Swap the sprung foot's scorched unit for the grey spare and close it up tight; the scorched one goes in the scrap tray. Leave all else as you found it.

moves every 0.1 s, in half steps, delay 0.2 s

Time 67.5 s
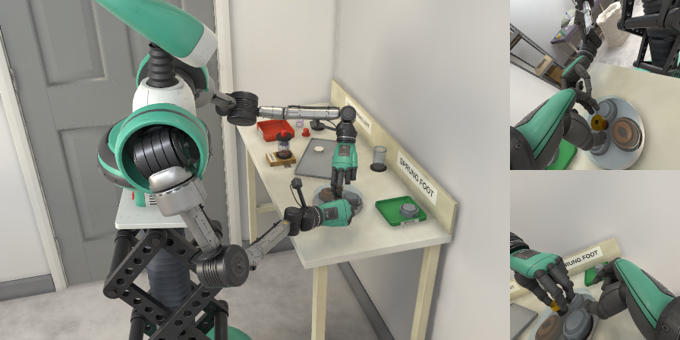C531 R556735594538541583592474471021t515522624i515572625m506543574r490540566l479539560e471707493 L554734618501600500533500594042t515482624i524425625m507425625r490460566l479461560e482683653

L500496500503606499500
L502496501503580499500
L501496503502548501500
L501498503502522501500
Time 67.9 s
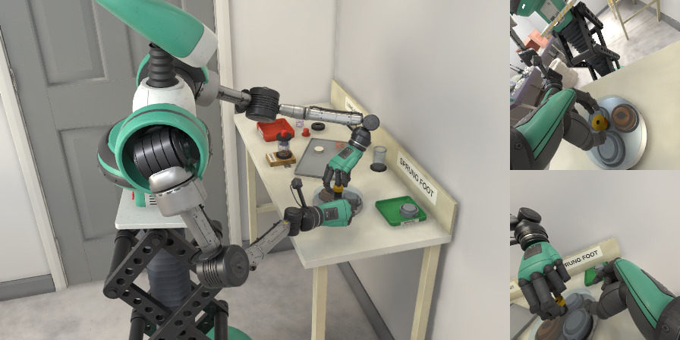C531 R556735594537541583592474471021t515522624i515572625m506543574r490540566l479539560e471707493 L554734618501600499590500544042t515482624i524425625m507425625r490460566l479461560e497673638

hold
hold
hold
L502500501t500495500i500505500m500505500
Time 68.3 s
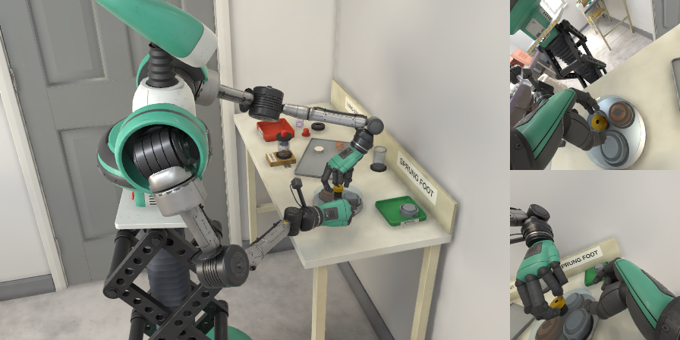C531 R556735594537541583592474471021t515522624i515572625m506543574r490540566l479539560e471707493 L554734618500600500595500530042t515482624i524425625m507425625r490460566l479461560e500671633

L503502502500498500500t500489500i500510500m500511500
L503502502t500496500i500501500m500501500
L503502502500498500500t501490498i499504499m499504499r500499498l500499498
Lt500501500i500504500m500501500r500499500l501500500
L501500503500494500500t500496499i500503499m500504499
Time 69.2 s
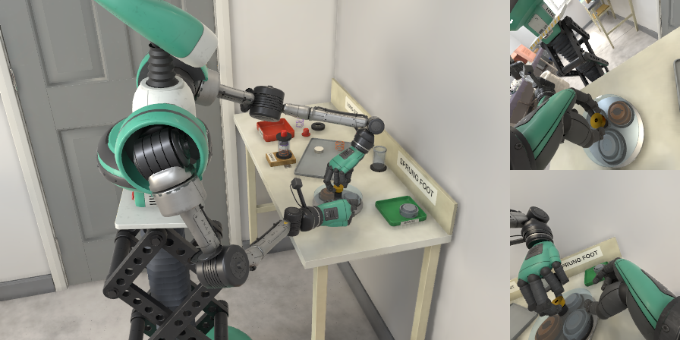C531 R556735594537541583592474471021t515522624i515572625m506543574r490540566l479539560e471707493 L555735619500600500592500539026t514473624i524433625m507432625r490459566l479461559e500671633

L498498499499384502500i498509498
L498498499499382502500r500500497l501499498
L500498500499382502500r500500497l500500498
L502498501500382500500e400534568
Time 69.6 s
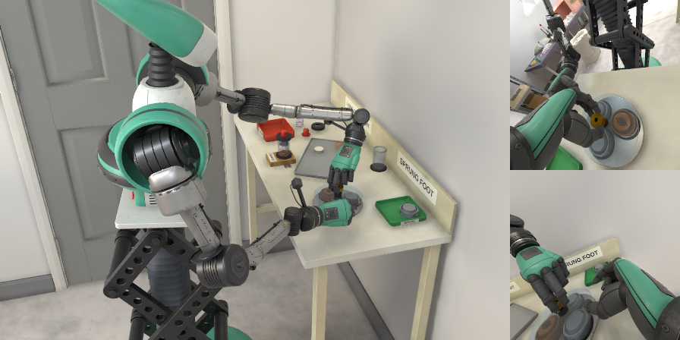C531 R556735594537541583592474471021t515522624i515572625m506543574r490540566l479539560e471706493 L555735619500600501538500592024t515472624i523433625m505433625r490459561l479460555e484681651

L501498503500382500500r500499497l500500498
L501498503500384500500
L502498504500386500500
L502500504500388500500t500482494i499510497r499499498l500499499
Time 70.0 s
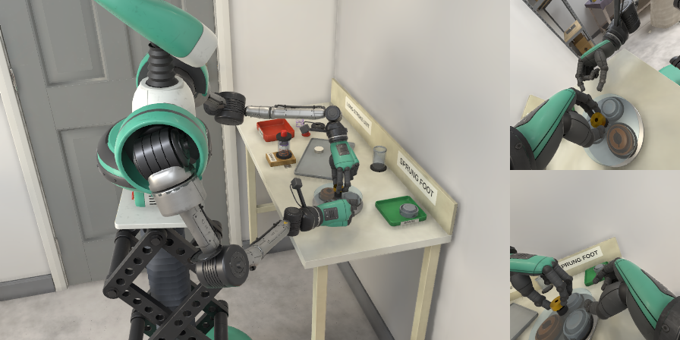C531 R556735594537541583592474471021t515522624i515572625m506543574r490540566l479539560e471707493 L554735619499600501467499594024t516471624i523433625m505433625r491459559l479460553e469686661

L502500501500388500500e456532487
L502502501500388500500
L502502501502386501500
L502502501503384502500
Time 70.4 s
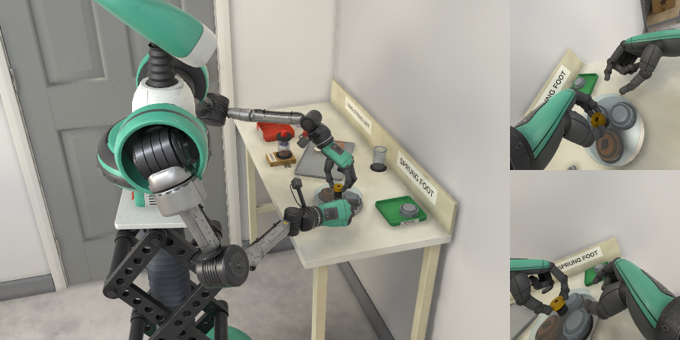C531 R556735594537541583592474471021t515522624i515572625m506543574r490540566l479539560e471706493 L554734619499600500409500542024t517471624i524433625m505433625r490458557l479459552e456690664

L503502502503382502500t498481495r500499499l500499499
L502502504503382502500
L501502503503382502500
L501504503502382504500
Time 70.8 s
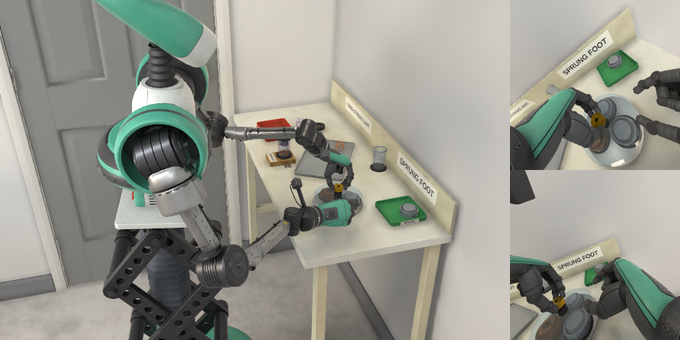C531 R556735594537541583592474471021t515522624i515572625m506543574r490540566l479539560e471706493 L554734618500600499407500463024t517472624i524434625m505434625r490458556l478459551e457701649

L501502503502390504500t499479493i499507498m501507497e567496405
L499498502502400504500
L499496502503412502500e550486399
L500494500503430502500e532486382
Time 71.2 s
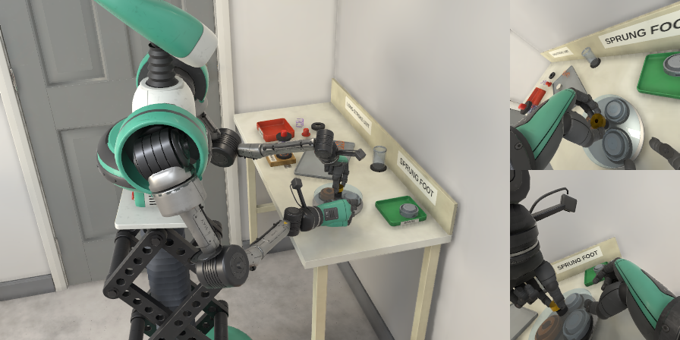C531 R556735594538541583592474471021t515522624i515572625m506543574r490540566l479539560e471706493 L555734619501600499464499407024t515474624i524435625m506435625r490457556l478458551e468704628

L498496496502452504500e520484401
L498498496501478503500
hold
Lt503481494i498508498
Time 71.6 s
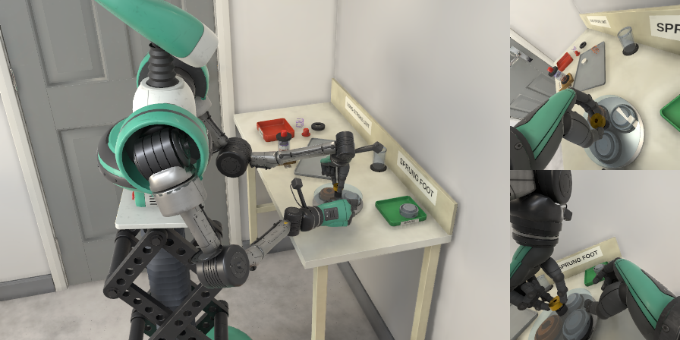C531 R556735594537541583592474471021t515522624i515572625m506543574r490540566l479539560e471706493 L555733619501600500514500401024t513473624i524435625m507433625r490457556l478458551e475701608

hold
R499496494499500502500 L498496499
R499490483498504503500 L498492499e499498490
R499482466498508503500 L501484498500502500500e501498488
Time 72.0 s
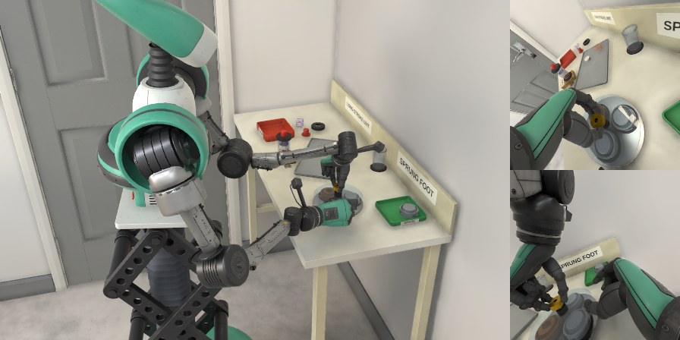C531 R556735594537541583592474471021t515522624i515572625m506543574r490540566l479539560e471706492 L555733619500600500517500401024t514472624i524434625m507433625r490457556l478458551e476701606

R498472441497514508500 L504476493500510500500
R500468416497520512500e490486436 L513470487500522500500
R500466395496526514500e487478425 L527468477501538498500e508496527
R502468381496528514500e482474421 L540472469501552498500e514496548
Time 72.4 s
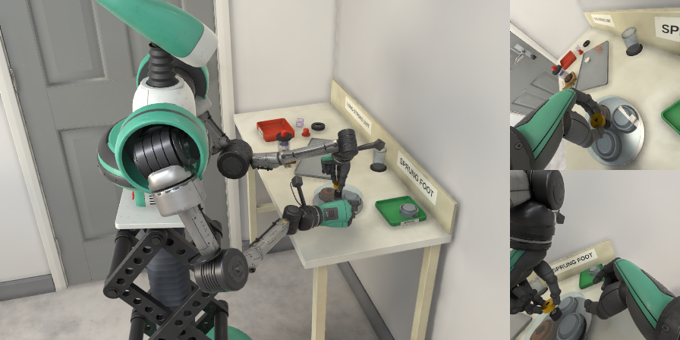C531 R556732587540544580591477467021t515522624i515572625m506543574r490540566l479539560e470706487 L555731618500600500514500401024t515472624i524434625m507433625r490457556l478458551e476701605

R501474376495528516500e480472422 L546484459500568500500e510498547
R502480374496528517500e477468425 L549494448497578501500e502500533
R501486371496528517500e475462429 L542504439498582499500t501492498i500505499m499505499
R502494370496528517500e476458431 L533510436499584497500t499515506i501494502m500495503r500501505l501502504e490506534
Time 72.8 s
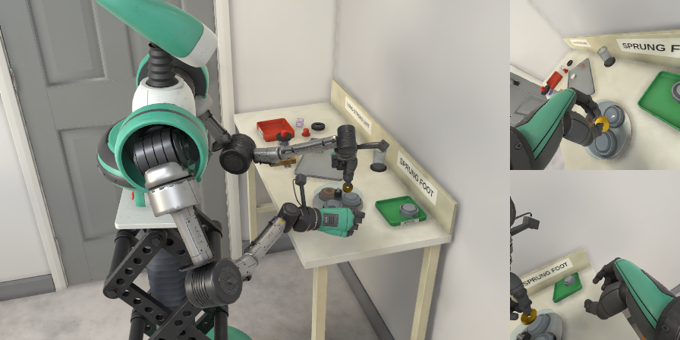C531 R556726564549551571586484451021t515522624i515572625m506543574r490540566l479539560e467701471 L562725612500600501479501402005t516459620i523440623m506439623r490457556l478458551e478700612

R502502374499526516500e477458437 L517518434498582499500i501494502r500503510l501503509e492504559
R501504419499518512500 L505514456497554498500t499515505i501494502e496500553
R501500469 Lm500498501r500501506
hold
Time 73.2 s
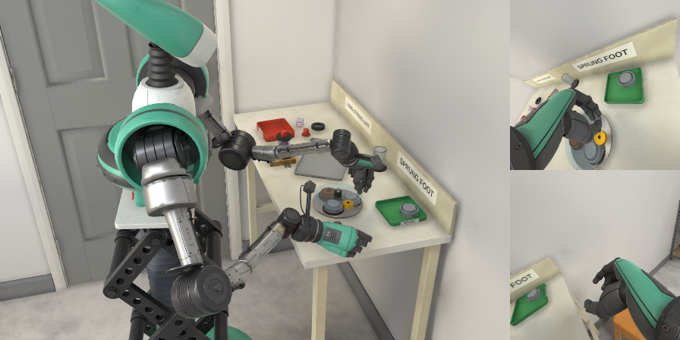C531 R557725537555559560577493436021t515522624i515572625m506543574r490540566l479539560e462692457 L569727599500600501429501430011t515464623i523438624m506438624r490459560l479460554e477700619

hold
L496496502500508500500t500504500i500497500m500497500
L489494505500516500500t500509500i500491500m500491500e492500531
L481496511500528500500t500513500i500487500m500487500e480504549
